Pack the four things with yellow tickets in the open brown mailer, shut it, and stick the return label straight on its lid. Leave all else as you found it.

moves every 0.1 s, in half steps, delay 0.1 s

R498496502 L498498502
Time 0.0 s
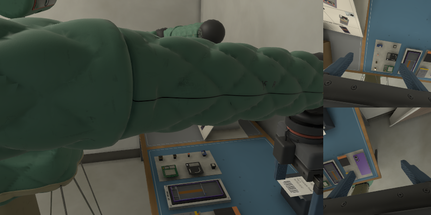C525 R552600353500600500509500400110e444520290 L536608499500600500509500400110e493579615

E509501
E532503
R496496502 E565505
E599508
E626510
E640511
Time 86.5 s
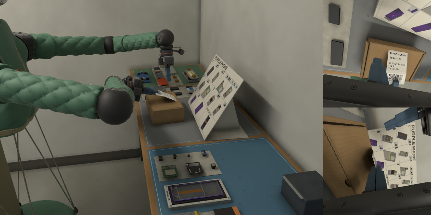C525 R486641590594529518528404506000e453598459 L500635613504599486519486403000e409602707

R488526498e499516504 L505516416518500501500
R491520496 L505524424516500499500
R494510497 L504540446512500500500
L503552474
L501548492
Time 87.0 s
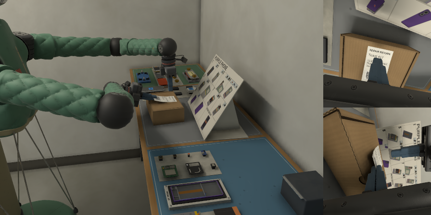C525 R484647590594529518528404506000e453601460 L502641595503600500519499402000e422602693

L498536498
L498524498
R498498500500500500512 L498516498
L498508498
hold
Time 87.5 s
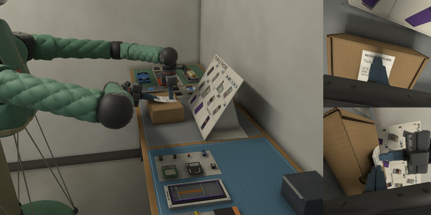C525 R484647590594529517528404506000e453601460 L503650594503600500519500402000e422606691

hold
hold
R498496498
hold
hold
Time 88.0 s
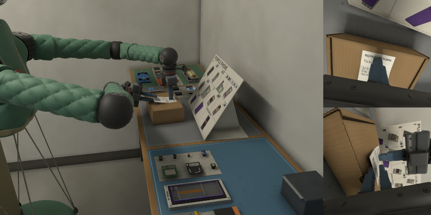C525 R484647590594529517528404506012e453601460 L502651594503600500519500402000e422607691

hold
R486496487499500504500
R474494477499500508500
R468490466498498512500
R474486461498496514511
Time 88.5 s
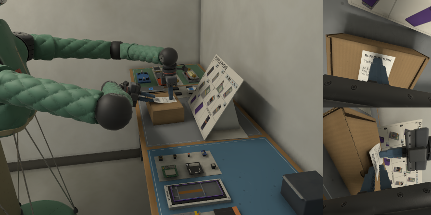C525 R481646587593533517532405506012e453601458 L502651594503600500519500402000e422607691

R493478448495494515500e483470434
R512470433495492519523e475452410 L498500498
R524464423494488523500e465440398 L491488496
R527460415493486527511e456436393 L479478494
R528458414491486527500e450438392 L459480491
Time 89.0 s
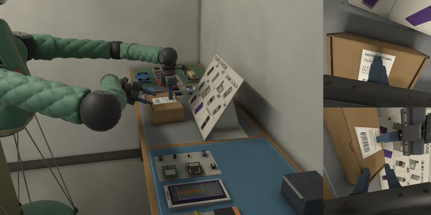C525 R482640572584549522547413514044e447591439 L502650594503600500519500402000e422606692

R525458415491488527509e448442403 L447494489e498502502
R524460421493488525500e448444416 L461510493e493514503
R523466429494488523505 L482522499
R520474445495490517500 L498518502500500500500
R513482462496494511500 L498502500
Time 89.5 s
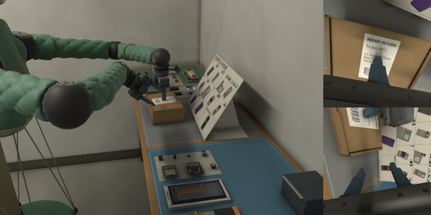C525 R489631551569567527562426525060e434576415 L493651592503600500519500402000e419608694

R505490483 L490490498
R501494494 L478478496
L458478495
R496496501500500500500 L445492492
L457512492
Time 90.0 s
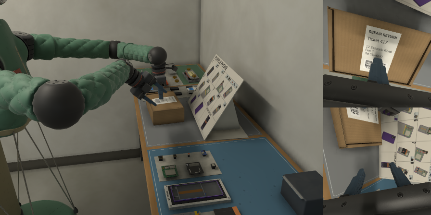C525 R490630547566570527564429527060e430573410 L488649591503600501519500402000e418607696

L482520497
L498518502
L500506502
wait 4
R497496504
hold
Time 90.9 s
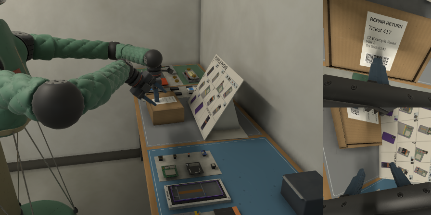C525 R490630548566570527565429527060e430573410 L484651590503600500519500402000e417609697

hold
hold
L499480504
L501456508500500500514
R498496502 L503432531
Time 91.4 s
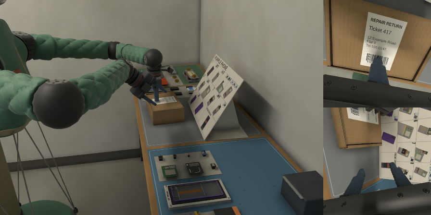C525 R490630548566570527565429527060e431573410 L485649590503600500519500402000e417608697

L502422555500500500534
L504426580
L505434594500500500534
L507446595
L508448589500500500508
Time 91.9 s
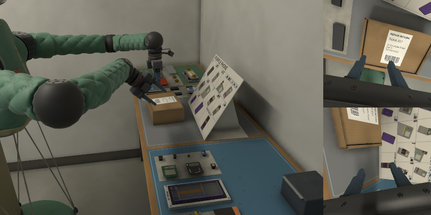C525 R490629548566570527565429527060e431573410 L486632608503600500519500402052e411599706

L506456570
R498498500 L503470549
L502484525
hold
hold
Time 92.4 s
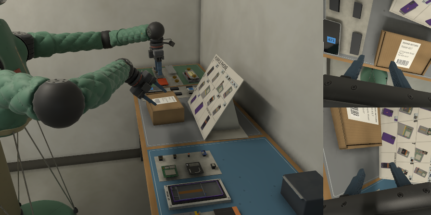C525 R490630548566570527565429527060e431573410 L488625622503600500519500402060e404595714

hold
hold
L496496497
L497496495
hold
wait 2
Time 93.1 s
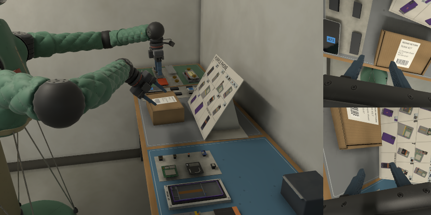C525 R490629548566570527565429527060e431573411 L488625621503600500519500402060e404595714

hold
hold
hold
hold
hold
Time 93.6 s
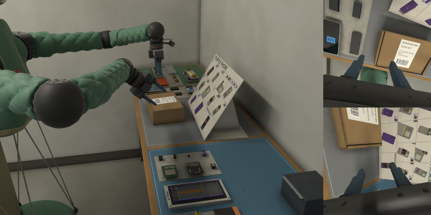C525 R490629548566570527565429527060e431573411 L488625621503600500519500402060e404595714

hold
hold
hold
hold
hold
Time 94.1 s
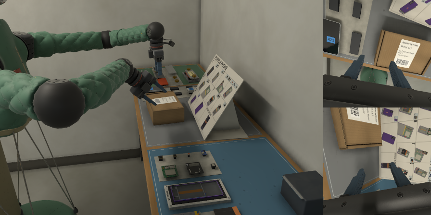C525 R490629548566570527565429527060e431573411 L488625621503600500519500402060e404595714

done
